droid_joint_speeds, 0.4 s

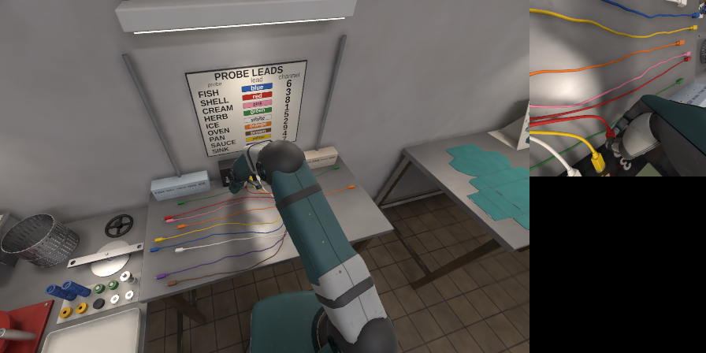R joints -27 55 85 13 -102, 656 264 894, 68 -31 -66, -25 75 -61, 1, tips 16 36 124, 16 58 126, 7 45 62. Torso joints 710. Base. Head 0 48. Camera 19 172 1661, 67 -1 -74, -1 -100 0

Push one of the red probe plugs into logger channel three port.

[0.00, 0.00, 0.00, -0.04, 0.05, 1.00, 0.000, 0.000, 0.000, 0.000, 0.000, 0.000, 0.000, 0.000, 0.000, 0.000, 0.000, 0.000, 0.000, 0.00, 0.00]
